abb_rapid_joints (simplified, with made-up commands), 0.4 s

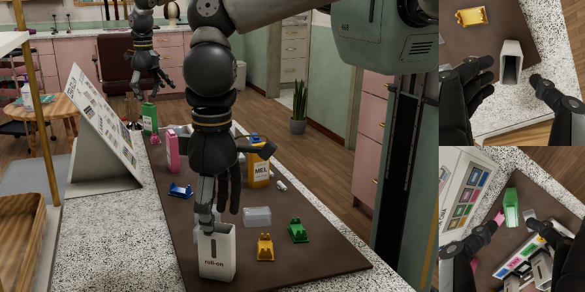R joints 109 31 -130 61 -71 28 -100, 661 -359 911, 1 0 -100, -77 -63 0, 38, tips 0 -29 144, 23 100 132, 0 27 147, -23 103 129. L joints 109 39 -130 67 -69 24 -4, 631 403 891, 0 0 -100, 53 85 0, 48, tips 0 34 145, 23 -32 147, 0 -32 147, -23 -32 147. Torso joints 685. Base. Camera 765 953 1231, -24 -90 -37, -96 26 -3
T_ROB_R: MoveAbsJ [108.6,31.1,-129.7,60.9,-70.6,27.8,-100.0], v10, fine, tool0;
T_ROB_R: g_MoveTo 38.3;
T_ROB_R: Set_thumb [0.0,-29.0,144.4];
T_ROB_R: Set_index [23.0,99.6,131.8];
T_ROB_R: Set_middle [0.0,27.0,146.5];
T_ROB_R: Set_ring [-23.0,102.6,129.3];
T_ROB_L: MoveAbsJ [109.1,38.8,-130.2,67.2,-69.3,24.0,-4.4], v10, fine, tool0;
T_ROB_L: g_MoveTo 48.3;
T_ROB_L: Set_thumb [0.0,33.8,145.3];
T_ROB_L: Set_index [23.0,-32.2,147.0];
T_ROB_L: Set_middle [0.0,-32.2,146.7];
T_ROB_L: Set_ring [-23.0,-32.2,146.7];
Set_torso [685.2];
Set_base [0.0,0.0,0.0];

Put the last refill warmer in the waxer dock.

T_ROB_R: MoveAbsJ [108.6,31.2,-129.7,61.0,-70.6,27.7,-100.0], v10, fine, tool0;
T_ROB_R: g_MoveTo 38.2;
T_ROB_R: Set_thumb [0.0,-28.9,144.4];
T_ROB_R: Set_index [23.0,103.6,127.9];
T_ROB_R: Set_middle [0.0,27.6,146.4];
T_ROB_R: Set_ring [-23.0,103.2,128.8];
T_ROB_L: MoveAbsJ [109.0,38.7,-130.0,67.4,-69.3,23.9,-4.1], v10, fine, tool0;
T_ROB_L: g_MoveTo 48.5;
T_ROB_L: Set_thumb [0.0,33.7,145.3];
T_ROB_L: Set_index [23.0,-32.3,146.9];
T_ROB_L: Set_middle [0.0,-32.3,146.7];
T_ROB_L: Set_ring [-23.0,-32.3,146.6];
